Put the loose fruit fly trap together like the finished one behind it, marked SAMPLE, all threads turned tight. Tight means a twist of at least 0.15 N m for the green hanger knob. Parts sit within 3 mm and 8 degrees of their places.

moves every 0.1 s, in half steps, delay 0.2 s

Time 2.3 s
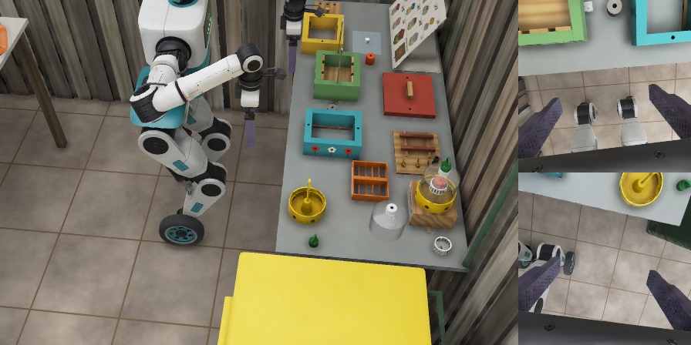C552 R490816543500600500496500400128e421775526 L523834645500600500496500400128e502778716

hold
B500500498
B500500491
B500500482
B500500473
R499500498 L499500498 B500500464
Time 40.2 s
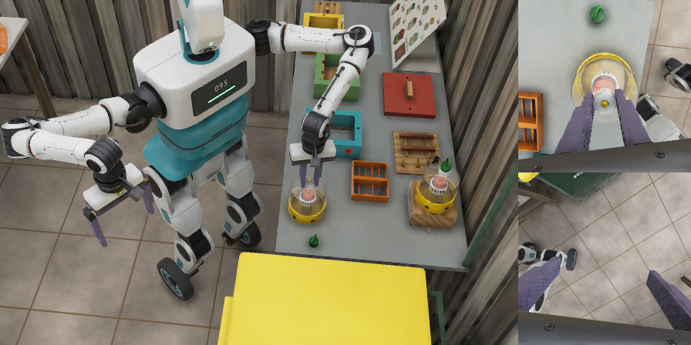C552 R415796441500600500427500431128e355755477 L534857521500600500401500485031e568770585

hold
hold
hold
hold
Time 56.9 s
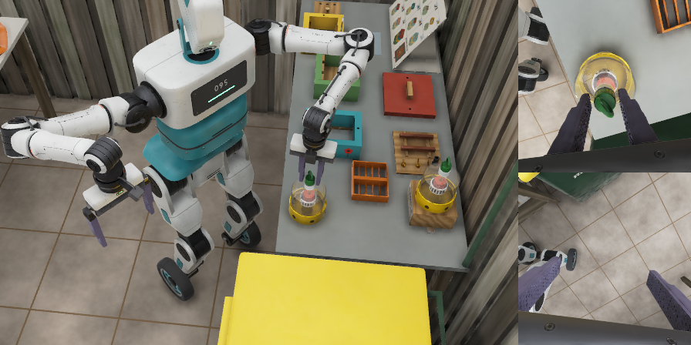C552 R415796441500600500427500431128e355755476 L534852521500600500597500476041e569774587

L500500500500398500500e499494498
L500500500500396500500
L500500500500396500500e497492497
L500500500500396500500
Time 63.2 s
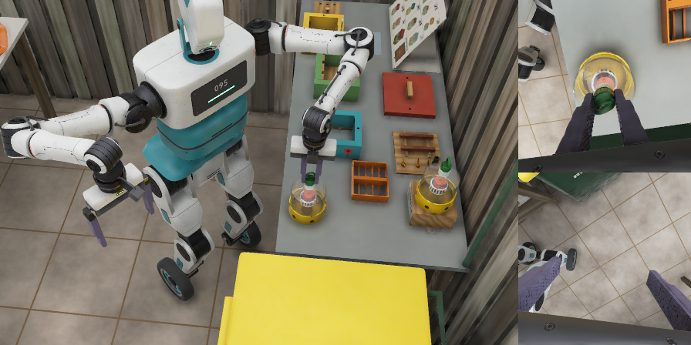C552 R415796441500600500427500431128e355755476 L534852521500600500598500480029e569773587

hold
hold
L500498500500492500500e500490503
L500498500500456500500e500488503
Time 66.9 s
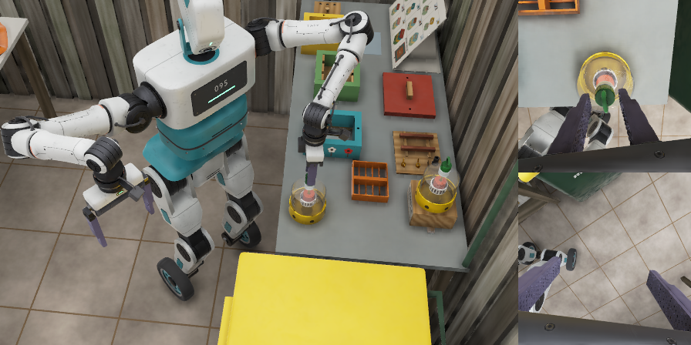C552 R415796441500600500427500431128e355755477 L534848521500600500502500400041e565758586

hold
hold
hold
hold
hold
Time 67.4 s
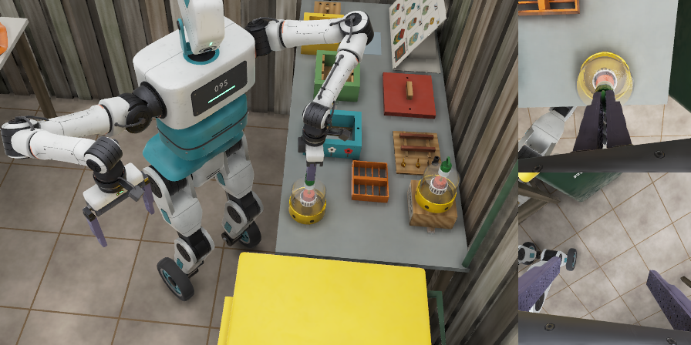C552 R415796441500600500427500431128e355755477 L535848521500600500502500400006e565758586

L500504500500516500500
L500510500500536500500
L500512500500568500500e504512499
L500512500501596502500e504514499
L500514500501608502500e506516500
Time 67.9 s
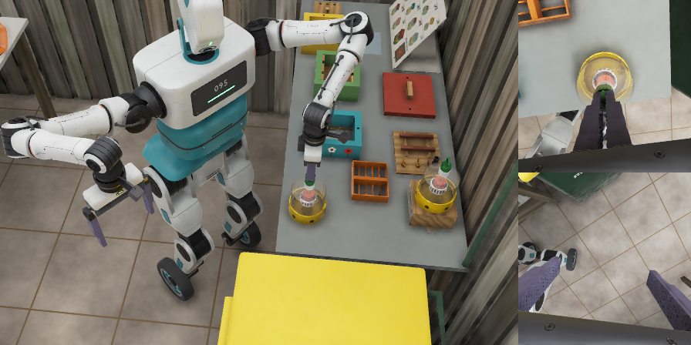C552 R415796441500600500427500431128e355755477 L535848521500600500483500401006e566759586

L500516500500610500500e506520500
L500516500501612502500e507518502
L500518500501612502500e507520502
L500518500500612500500e506520500
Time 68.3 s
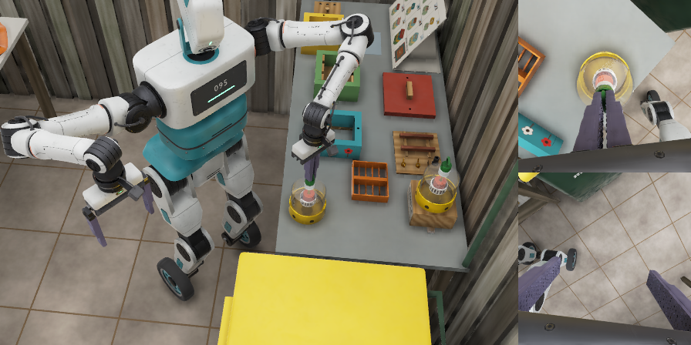C552 R415796441500600500427500431128e355755477 L535848521500600500418500443006e566761586

L500520500500612500500e504520499
L500522500501612502500e506518500
L500522500500612500500e504520499
L500524500500612500500e506522500
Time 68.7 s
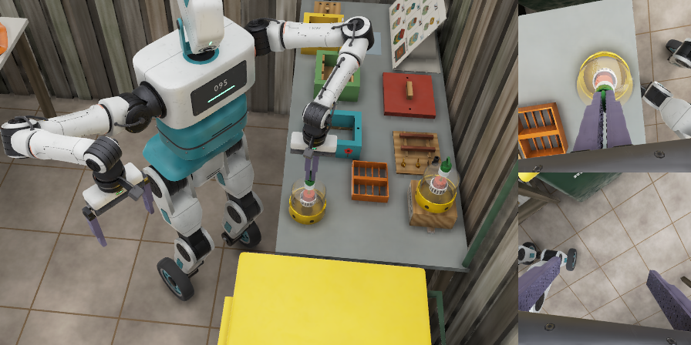C552 R415796441500600500427500431128e355755477 L534848521500600500402500522006e567764586

L500524500501612502500e506522500
L500526500501614502500e504518499
L500528500500614500500e503520497
L500528500500612500500e504522499
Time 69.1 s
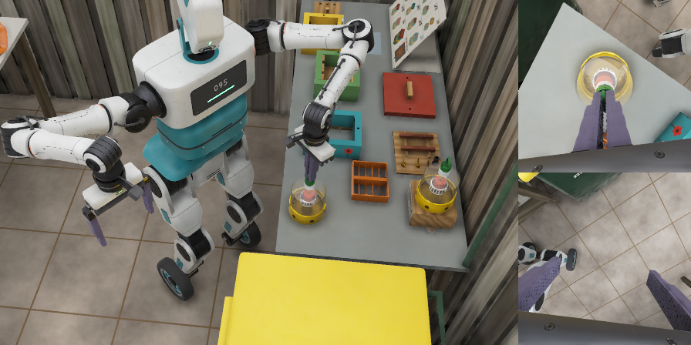C552 R415796441500600500427500431128e355755477 L534848521500600500450500587006e568766587

L500530500500612500500e503520497
L500530500500612500500e503520497
L500532500500610500500e503520497
L500532500500600500500e503522497
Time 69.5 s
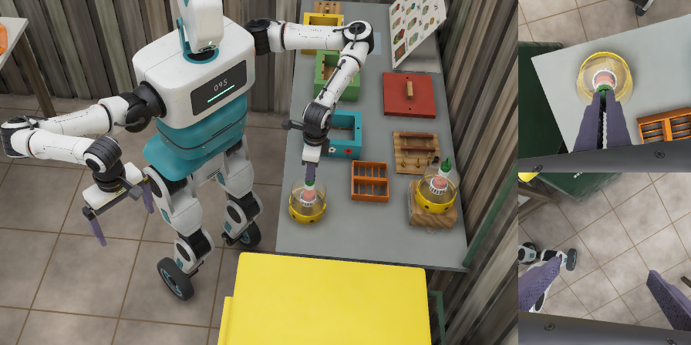C552 R415796441500600500427500431128e355755476 L534848521500600500531500595006e568768587

L500532500500588500500e502520496
L500532500500576500500e503516500
L500532500500564500500
L500532500501552502500
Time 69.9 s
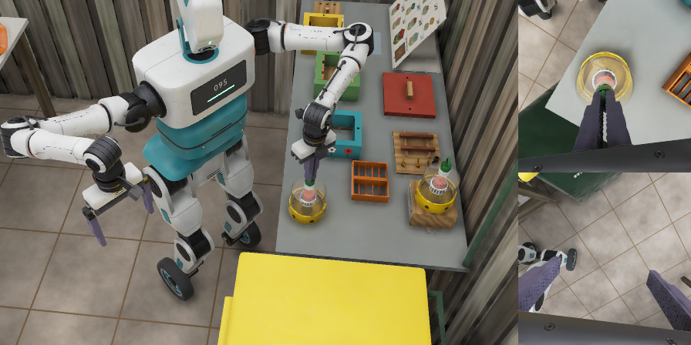C552 R415796441500600500427500431128e355755476 L534848521500600500585500553006e569770587

L500532503501542502500
L500530506501526502500
hold
L501530507503506500500
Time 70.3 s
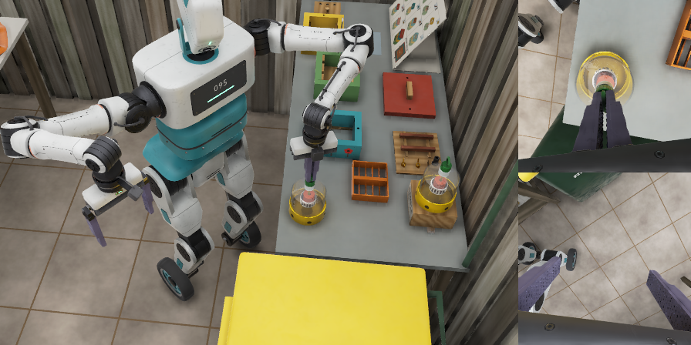C552 R415796441500600500427500431128e355755477 L534848520500600499597500523006e569771587

hold
L501528507
L501516507
L501504507503506500524
L501502507
hold
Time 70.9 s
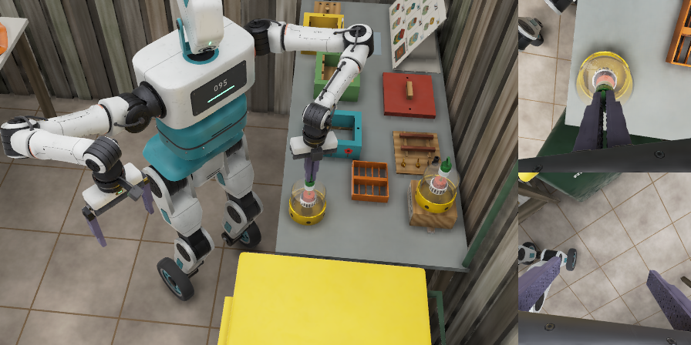C552 R415796441500600500427500431128e355755477 L534848520500600499598500521006e569771587

L498500501
hold
L500500500
L501498502500500500508
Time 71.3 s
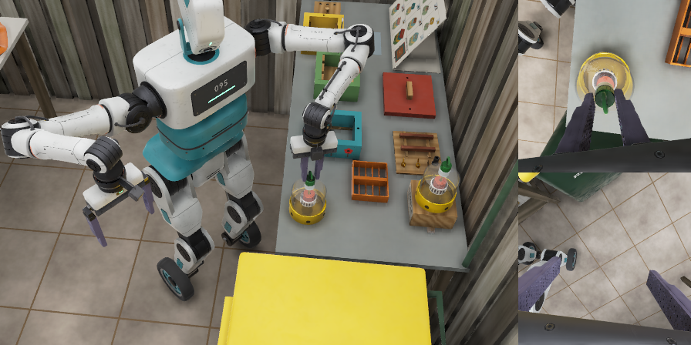C552 R415796441500600500427500431128e355755477 L534848521500600500598500519030e569771587

L500490500
L500476500500500500524
L498452501e497474505
L494430502500498500535e495462510
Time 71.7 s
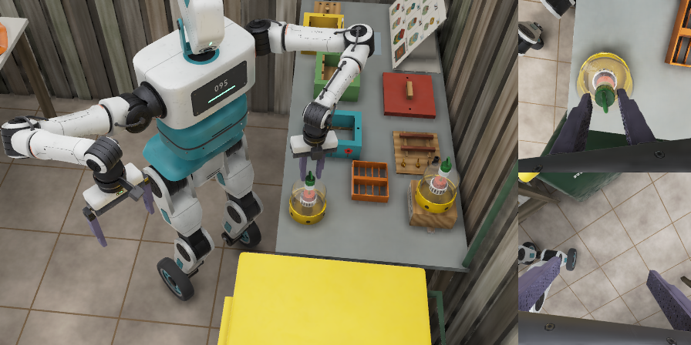C552 R415796441500600500427500431128e355755477 L534847521500600500598500519038e569770587

L478424514e492460507
L460428524500500500536e491460508
L450438530
L448452532501500502513
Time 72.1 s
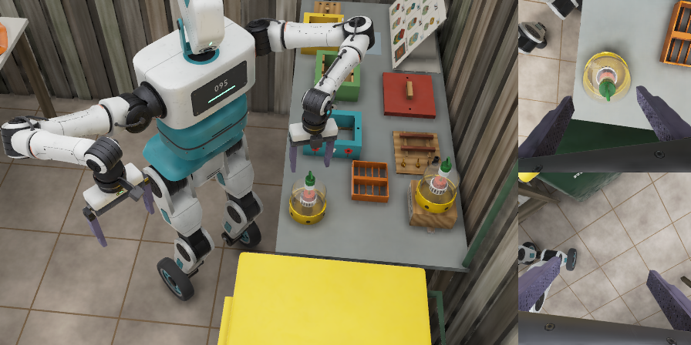C552 R415796441500600500427500431128e355755477 L532834522500600500598500520094e568763589

L459468525
L475482517
L490492506
L496498501
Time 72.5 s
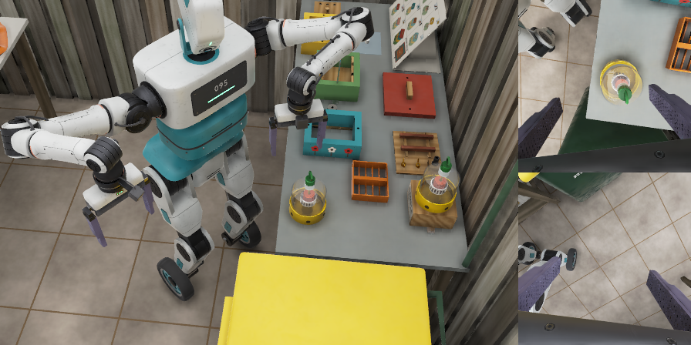C552 R415796441500600500427500431128e355755477 L522823528500600500598500520128e566757590

hold
hold
hold
hold
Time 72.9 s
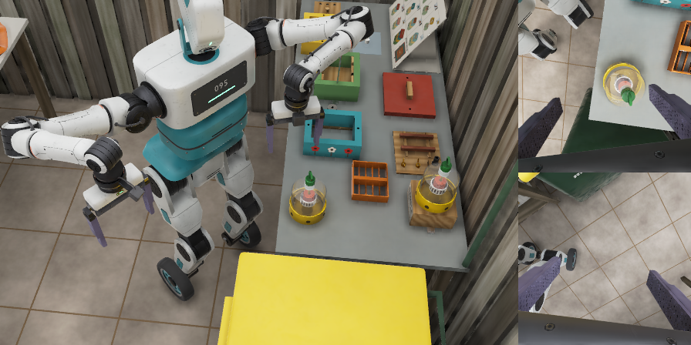C552 R415796441500600500427500431128e355755477 L521822529500600500598500520128e566756590

hold
hold
hold
hold
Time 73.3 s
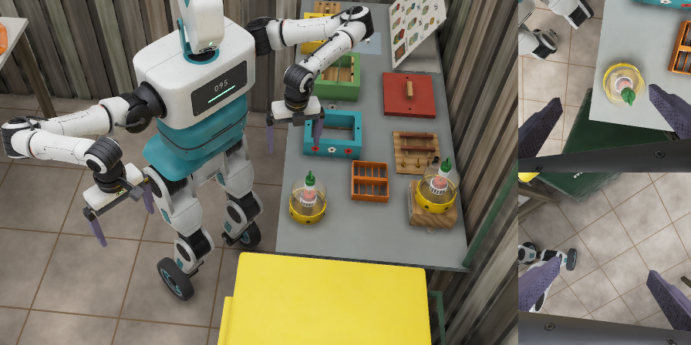C552 R415796441500600500427500431128e355755477 L521822529499600500598500520128e566757590

hold
hold
hold
hold
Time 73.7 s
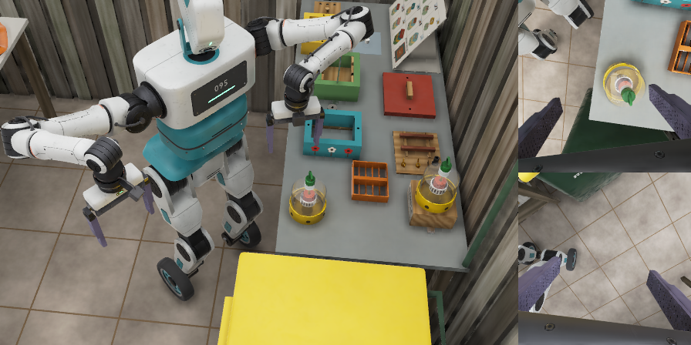C552 R415796441500600500427500431128e355755477 L521822529499600500598501520128e566757590

done
